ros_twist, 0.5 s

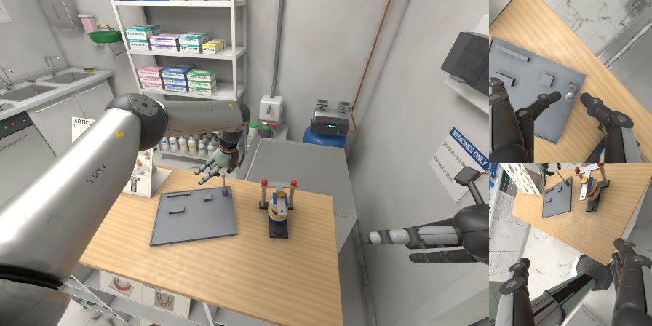R 393 -187 364, 20 64 -74, 42 -74 -52, 126, tips 0 -75 145, 23 74 147, 0 74 147, -23 74 147. L 733 253 142, 20 23 -95, 65 -76 -5, 29, tips 0 24 145, 23 -101 131, 0 -22 146, -23 -101 130. Base. Camera 139 19 694, 76 19 -62, 24 -97 0

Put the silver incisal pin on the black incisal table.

right_twist: {linear: {x: 0.000, y: 0.000, z: 0.000}, angular: {x: 0.00, y: 0.00, z: 0.00}}
right_gripper: {position: 0.126}
right_thumb: {thumb_x: 0.000, thumb_y: 0.000, thumb_z: 0.000}
right_index: {index_x: 0.000, index_y: 0.000, index_z: 0.000}
right_middle: {middle_x: 0.000, middle_y: 0.000, middle_z: 0.000}
right_ring: {ring_x: 0.000, ring_y: 0.000, ring_z: 0.000}
left_twist: {linear: {x: -0.001, y: 0.000, z: -0.010}, angular: {x: 0.00, y: 0.00, z: 0.00}}
left_gripper: {position: 0.014}
left_thumb: {thumb_x: 0.000, thumb_y: -0.013, thumb_z: 0.000}
left_index: {index_x: 0.000, index_y: 0.000, index_z: 0.000}
left_middle: {middle_x: 0.000, middle_y: 0.017, middle_z: 0.000}
left_ring: {ring_x: 0.000, ring_y: 0.000, ring_z: 0.000}
cmd_vel: {linear: {x: 0.000, y: 0.000}, angular: {z: 0.000}}
